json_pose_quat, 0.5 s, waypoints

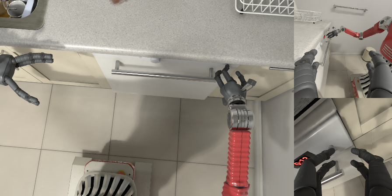R 664 -506 748, 85 0 -52, -26 -87 -43, 39, tips 19 -27 146, 18 28 146, -18 28 146, -18 -28 146. L 527 143 936, -12 -96 -27, -99 11 6, 126, tips 18 74 147, 18 -74 147, -18 -74 147, -18 74 147. Camera 318 -213 1694, 23 2 -97, 9 -100 0
{"right": {"position": [0.664, -0.506, 0.748], "rotation": [0.127, -0.842, 0.224, -0.473], "gripper": 0.039, "thumb": [0.019, -0.027, 0.146], "index": [0.018, 0.028, 0.146], "middle": [-0.018, 0.028, 0.146], "ring": [-0.018, -0.028, 0.146]}, "left": {"position": [0.527, 0.143, 0.936], "rotation": [0.467, 0.546, -0.578, 0.386], "gripper": 0.126, "thumb": [0.018, 0.074, 0.147], "index": [0.018, -0.074, 0.147], "middle": [-0.018, -0.074, 0.147], "ring": [-0.018, 0.074, 0.147]}}

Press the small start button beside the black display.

{"right": {"position": [0.675, -0.506, 0.748], "gripper": 0.041, "thumb": [0.018, -0.029, 0.147], "ring": [-0.018, -0.029, 0.146]}, "left": {"position": [0.526, 0.143, 0.937], "rotation": [0.467, 0.546, -0.579, 0.386]}}
